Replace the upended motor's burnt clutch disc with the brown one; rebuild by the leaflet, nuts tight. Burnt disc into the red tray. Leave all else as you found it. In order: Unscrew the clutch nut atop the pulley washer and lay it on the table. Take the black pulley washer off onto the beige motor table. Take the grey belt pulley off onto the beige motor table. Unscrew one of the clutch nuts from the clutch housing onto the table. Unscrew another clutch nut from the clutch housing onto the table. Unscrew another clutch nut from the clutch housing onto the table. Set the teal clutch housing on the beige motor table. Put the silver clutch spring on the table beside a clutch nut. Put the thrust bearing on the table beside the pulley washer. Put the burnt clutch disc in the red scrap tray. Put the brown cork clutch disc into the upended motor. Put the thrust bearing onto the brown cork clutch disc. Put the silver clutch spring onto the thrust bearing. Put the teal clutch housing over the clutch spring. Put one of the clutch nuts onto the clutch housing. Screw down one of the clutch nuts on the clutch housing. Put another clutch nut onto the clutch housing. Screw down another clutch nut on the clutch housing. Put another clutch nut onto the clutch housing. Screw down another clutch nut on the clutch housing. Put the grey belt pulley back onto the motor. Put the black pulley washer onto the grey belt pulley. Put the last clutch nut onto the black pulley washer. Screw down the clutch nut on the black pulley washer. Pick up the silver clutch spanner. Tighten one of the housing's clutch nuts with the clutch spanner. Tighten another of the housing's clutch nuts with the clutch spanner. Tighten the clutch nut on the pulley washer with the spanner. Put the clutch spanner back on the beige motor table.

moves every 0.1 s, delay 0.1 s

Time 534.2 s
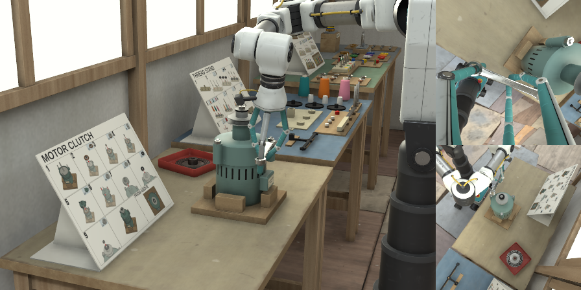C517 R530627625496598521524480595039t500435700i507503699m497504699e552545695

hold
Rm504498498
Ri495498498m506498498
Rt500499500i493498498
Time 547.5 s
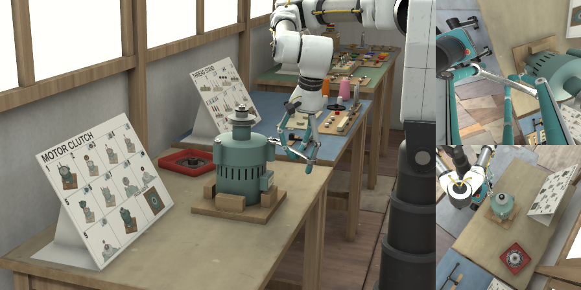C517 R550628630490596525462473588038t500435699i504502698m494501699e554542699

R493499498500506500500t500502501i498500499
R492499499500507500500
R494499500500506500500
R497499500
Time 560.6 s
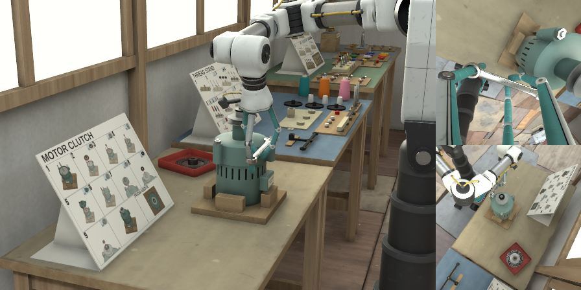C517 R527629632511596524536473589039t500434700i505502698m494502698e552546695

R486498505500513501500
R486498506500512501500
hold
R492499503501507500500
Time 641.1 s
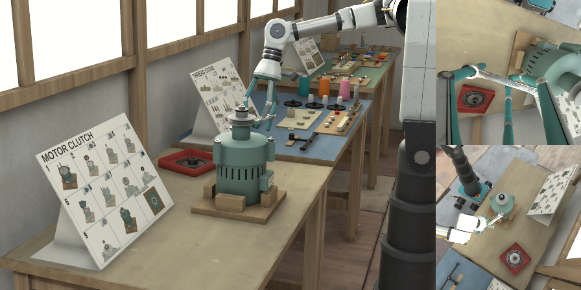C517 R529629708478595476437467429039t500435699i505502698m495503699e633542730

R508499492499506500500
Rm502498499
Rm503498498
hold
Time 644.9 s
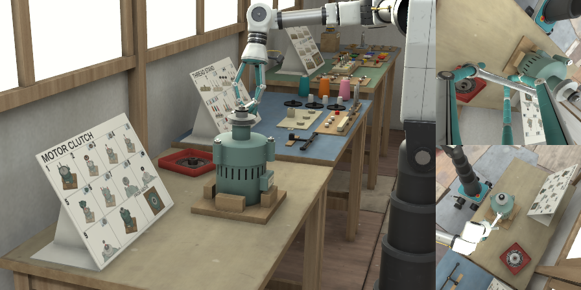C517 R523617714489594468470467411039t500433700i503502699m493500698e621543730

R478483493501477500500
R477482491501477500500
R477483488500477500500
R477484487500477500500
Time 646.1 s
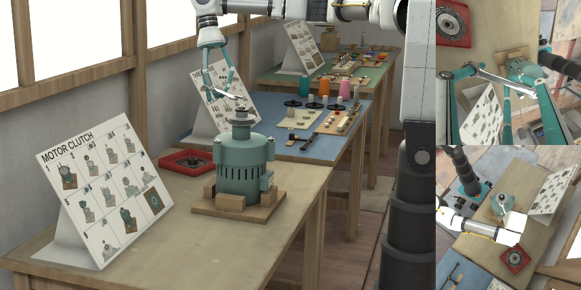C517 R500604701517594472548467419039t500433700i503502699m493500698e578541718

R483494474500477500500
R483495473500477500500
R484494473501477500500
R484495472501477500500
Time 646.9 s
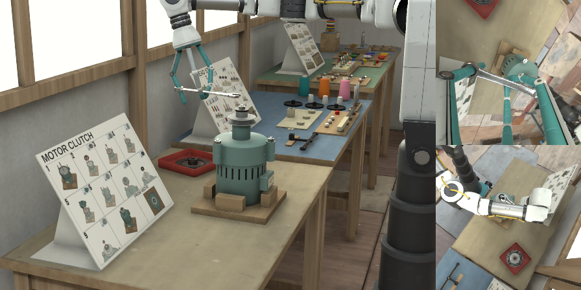C517 R488601683530594486585467458039t500433700i503502699m493500698e557537702

R494499467500477500500e483490480
R495499467501477500500
R496500466500477500500
R497500466500477500500e487492482
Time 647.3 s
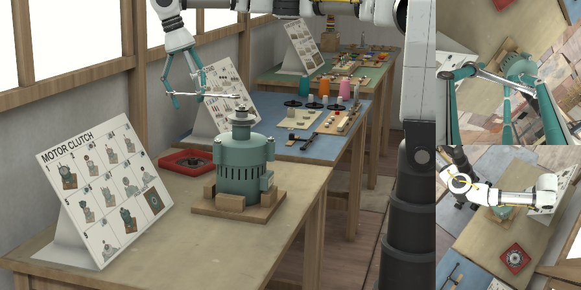C517 R486601673533594496593467484039t500433700i503502699m493500698e551533695

R499500466500477500500e488491483
R501500467500477501500e488492485
R501501469500479500500e492497486
R502505473500482500500e491501487
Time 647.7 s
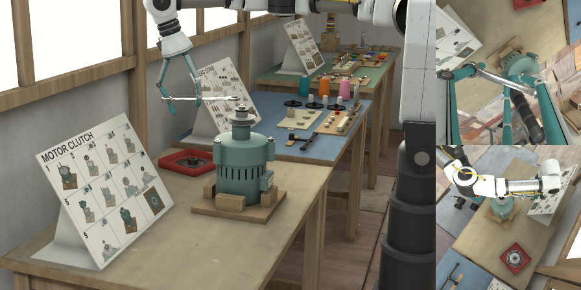C517 R485601661532594505594467511039t500433700i503502699m493500698e546531689

R502511479500486500500e493505490
R502516486500491500500e496508494
R502512492500495500500
hold
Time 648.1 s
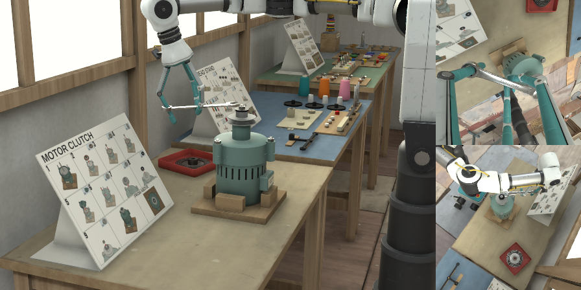C517 R485606655531594511591467526039t500433700i503502699m493500698e544531685

R501500498
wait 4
R501499499
hold
hold
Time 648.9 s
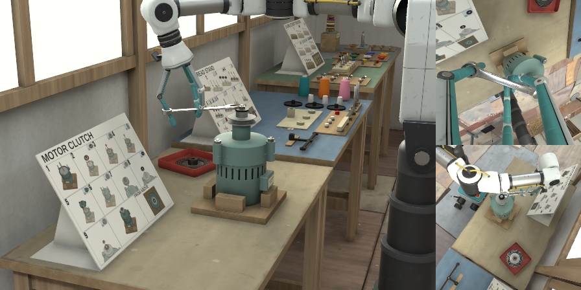C517 R485607655531594511591467527039t500433700i503502699m493500698e544532685

R502500496500498500500
R503500493499496500500
R504501491499494500500
R505501491499493499500
R505502491499493499500
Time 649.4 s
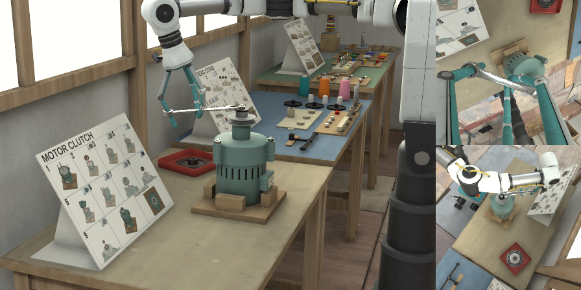C517 R486607654531594511589467531039t500433700i503502699m493500698e544532685

R505501491499494499500
R506500493499495500500
R507499497500496500500
R507499500500498500500
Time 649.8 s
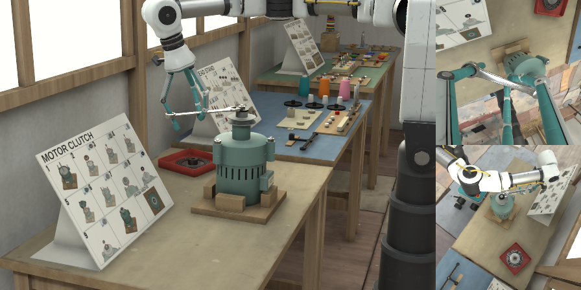C517 R487608651531594513586467538039t500433700i503502699m493500698e543533685

R506499501
R504499501
R503499502
R501499502
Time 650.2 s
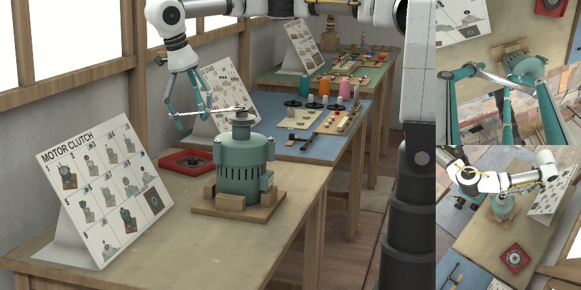C517 R489608652530594513586467540039t500433700i503502699m493500698e544533686

R500499503
R499499505500501500500
R499499506500502500500
R499499507500503500500
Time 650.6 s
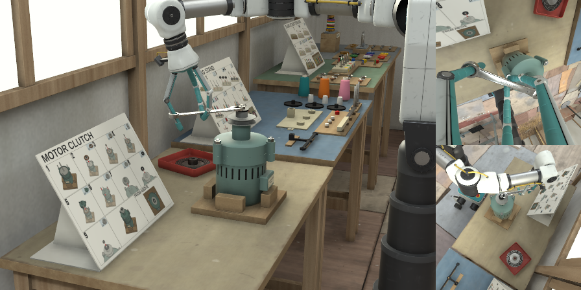C517 R489608653531594513586467539040t500433700i503502699m492500698e545533687

R499498506500505500500
R500498507500506500500
R502498506500507500500
R503499505
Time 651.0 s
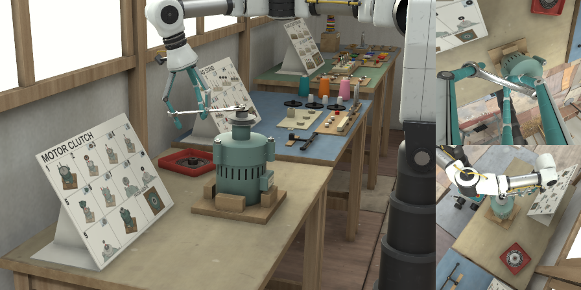C517 R488608656531594511588467534040t500433700i502502699m491500698e546533688

hold
hold
hold
R502499501501502500500
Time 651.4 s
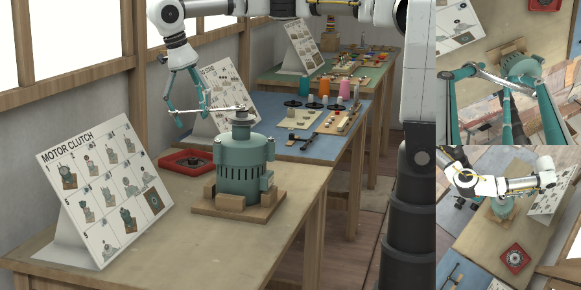C517 R489608657532594509589467531040t500433700i502502699m491500698e546533689

R504499503501503500500
R506499505500504500500
R506498505500504500500
R503498507500508500500
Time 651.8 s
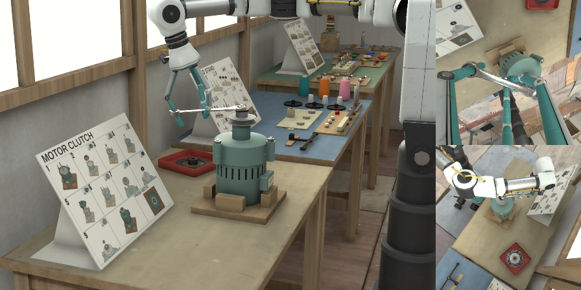C517 R490608659532594509590467527040t500433700i502502699m492500698e547533690

R500499511500512500500
R499499516500517500500
R499499519500520500500i496500499
R500499521500522500500m503499499
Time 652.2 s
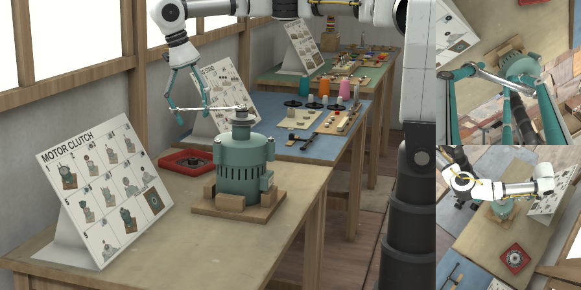C517 R490608663533594503593467513040t500432699i503502699m492499698e549534693

R501499521500523500500
R503498521500523500500i497500499
R505498521500523500500t500501500
R506499521501523500500
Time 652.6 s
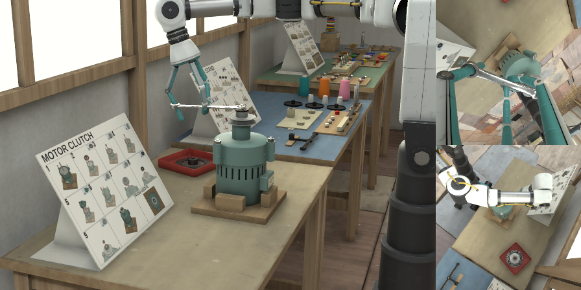C517 R490608670533594494593467487040t500432699i502502699m492499698e552535697

R508499521501523500500
R509499520500523500500
R511498519500523500500
R512498518500523500500
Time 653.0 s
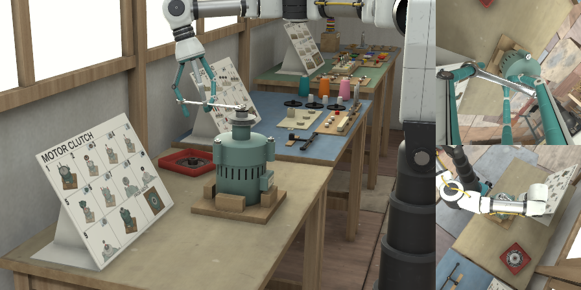C517 R492608677530594486586467461040t500432699i502502699m492499698e558536703

R513498517500523500500
R515499517500523500500
R517499517500524500500i496500499m503499499
R518499516500524500500
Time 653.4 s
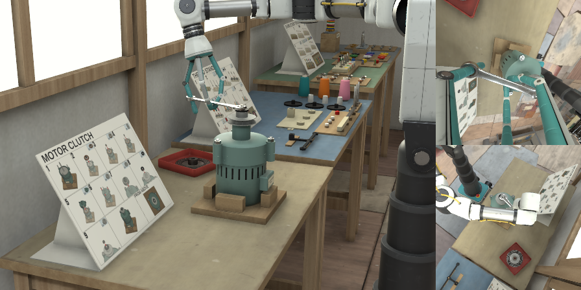C517 R496608683525594478572467439040t500432699i502502699m492499698e566537710

R518499514500524500500
R519499512500523500500
R520498511500523499500
R522498510500524499500
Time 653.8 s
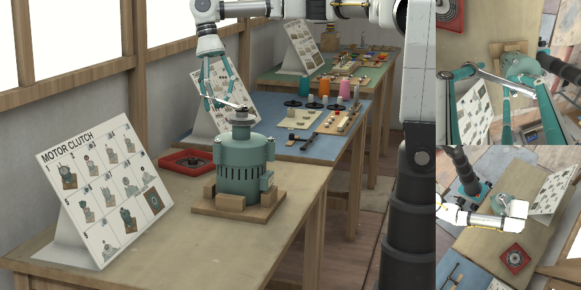C517 R502608688517595472552467421040t500432699i502502699m492499698e577538717

R523498509500524500500e535500517
R523499507500524500500e537498516
R523499505499524500500
R525499504499524500500
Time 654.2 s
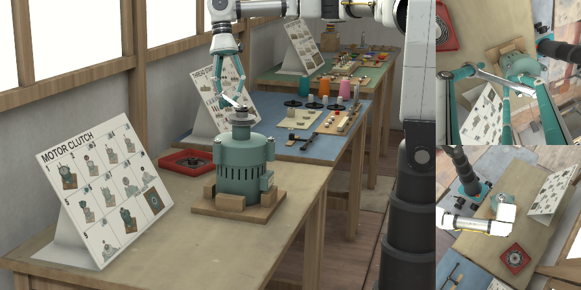C517 R508608691509595469528468410040t500432699i502502699m492499698e590538723

R526498503499524500500
R526498500500524500500m503499499
R525499499500524500500
R523499497500523499500
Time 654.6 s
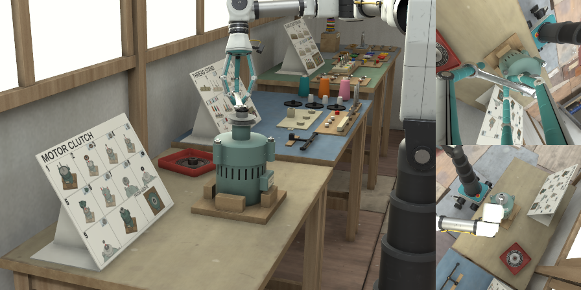C517 R516608692500595467502467405040t500432699i502502699m492498698e603538727

R523499496499521499500
R519499496499517500500
R515499496499514500500
R510498496
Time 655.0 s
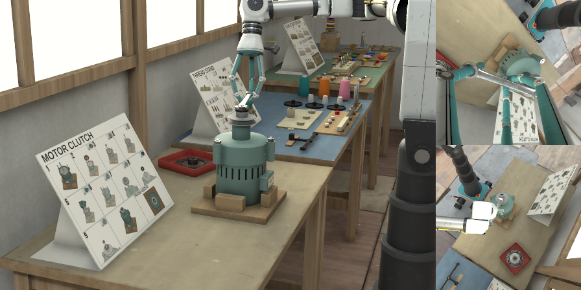C517 R522608691493594468481467407040t500432699i502502699m492498698e614537729

hold
Rm503499498
hold
hold
R508499496500507500500
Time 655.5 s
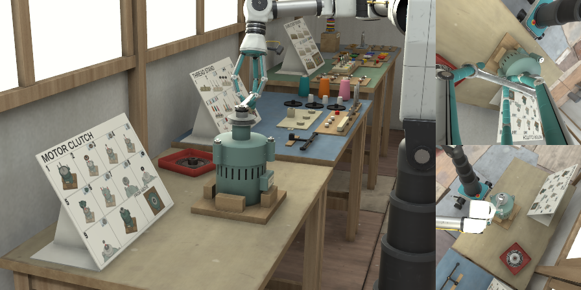C517 R523608691492594468478467408040t500432699i502502699m492498697e617537730

R512499495500511500500
R514499494500513500500
R513498494500512500500
R509498495
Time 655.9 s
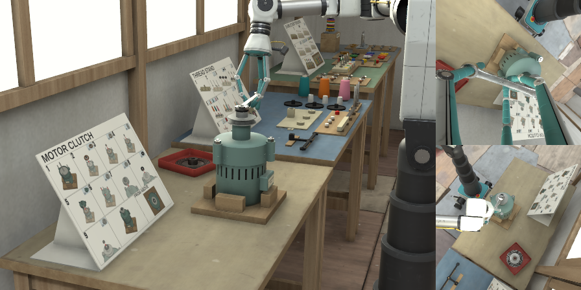C517 R525608690489595469469467411040t500432699i502502699m492498697e620537730

R506498496499505500500
hold
R502499498
hold
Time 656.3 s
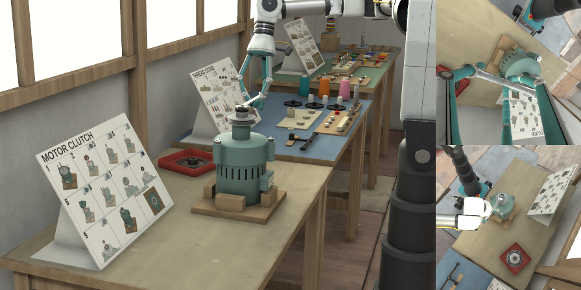C517 R526608690488594469465467412040t500432699i502502699m491498697e623537730

R502498497500502500500
R506498496500506500500m503499498
R510498494500510500500
R513498492500513500500
R514499491500513500500
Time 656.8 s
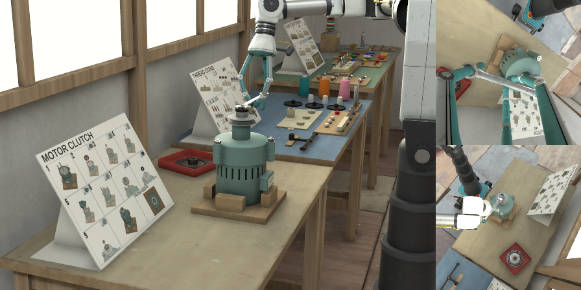C517 R527608690486594470460467414040t500432699i502502699m492497696e625537730

hold
hold
hold
R502498497
